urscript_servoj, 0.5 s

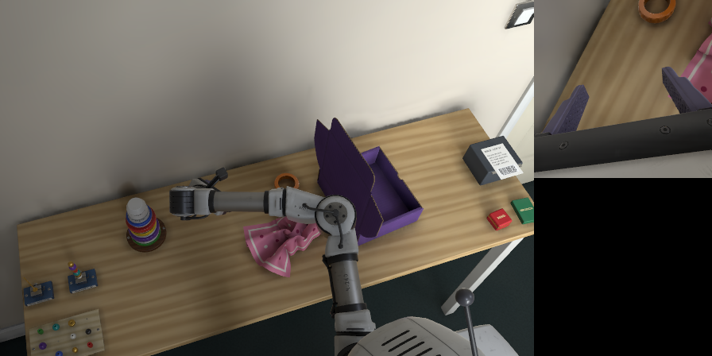R joints 17 106 -99 88 -110 104 120, 836 138 106, 42 -53 -74, -79 -61 -1, 93. Torso joints 555. Base. Camera 77 261 1359, 52 -17 -84, -28 -96 2
servoj([0.2911, 1.8505, -1.7215, 1.5379, -1.9247, 1.8137, 2.0860])
rq_move(40)
set_torso([0.555])
set_base([0.000, 0.000, 0.0000])

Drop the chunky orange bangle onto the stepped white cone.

servoj([0.2828, 1.8583, -1.8275, 1.3255, -1.8177, 1.8709, 2.2164])
